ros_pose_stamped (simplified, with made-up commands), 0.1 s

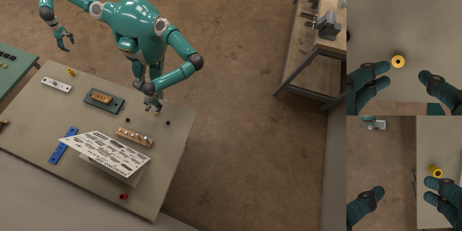R 294 -372 1069, 1 0 -100, 100 0 1, 53, tips 0 -36 145, 12 34 146, -12 34 146. L 457 323 926, 0 -1 -100, 1 -100 1, 38, tips 0 28 145, 12 -27 147, -12 -27 146. Base. Camera 879 661 1983, -36 -17 -92, -38 93 -2
right_pose: {position: {x: 0.2936, y: -0.3717, z: 1.0685}, orientation: {x: 0.707, y: 0.707, z: 0.003, w: 0.005}}
right_gripper: {position: 0.0531}
right_thumb: {thumb_x: 0.0000, thumb_y: -0.0358, thumb_z: 0.1448}
right_index: {index_x: 0.0115, index_y: 0.0344, index_z: 0.1463}
right_middle: {middle_x: -0.0115, middle_y: 0.0344, middle_z: 0.1462}
left_pose: {position: {x: 0.4569, y: 0.3227, z: 0.9257}, orientation: {x: 1.000, y: 0.005, z: 0.000, w: 0.006}}
left_gripper: {position: 0.0379}
left_thumb: {thumb_x: 0.0000, thumb_y: 0.0280, thumb_z: 0.1451}
left_index: {index_x: 0.0115, index_y: -0.0272, index_z: 0.1467}
left_middle: {middle_x: -0.0115, middle_y: -0.0268, middle_z: 0.1464}
base: {forward: 0.0000, left: 0.0000, turn_left: 0.000}

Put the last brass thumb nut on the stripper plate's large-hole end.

right_pose: {position: {x: 0.2939, y: -0.3720, z: 1.0683}, orientation: {x: 0.707, y: 0.707, z: 0.003, w: 0.005}}
right_gripper: {position: 0.0532}
right_thumb: {thumb_x: 0.0000, thumb_y: -0.0357, thumb_z: 0.1447}
right_index: {index_x: 0.0115, index_y: 0.0355, index_z: 0.1463}
right_middle: {middle_x: -0.0115, middle_y: 0.0355, middle_z: 0.1462}
left_pose: {position: {x: 0.4548, y: 0.3329, z: 0.9171}, orientation: {x: 1.000, y: 0.021, z: 0.000, w: 0.005}}
left_gripper: {position: 0.0378}
left_thumb: {thumb_x: 0.0000, thumb_y: 0.0277, thumb_z: 0.1451}
left_index: {index_x: 0.0115, index_y: -0.0266, index_z: 0.1459}
left_middle: {middle_x: -0.0115, middle_y: -0.0264, middle_z: 0.1463}
base: {forward: 0.0002, left: 0.0000, turn_left: 0.000}
